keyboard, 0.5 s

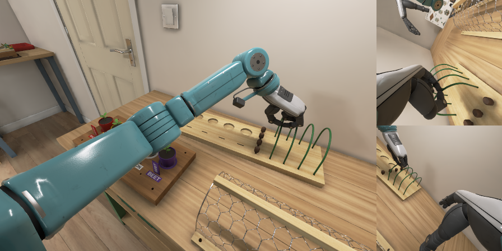R 446 179 102, 0 100 0, 46 0 89, 96, tips 15 -12 123, 21 106 124, 4 106 125. L 286 295 384, 28 93 23, -84 12 53, 0, tips 18 -37 105, 19 -52 107, 6 -43 72. Base. Head 27 37. Camera 418, 0 61 79, 100 0 0

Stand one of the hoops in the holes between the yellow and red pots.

L> a5 r45 thumb 0 -2 0 middle 0 0 -5
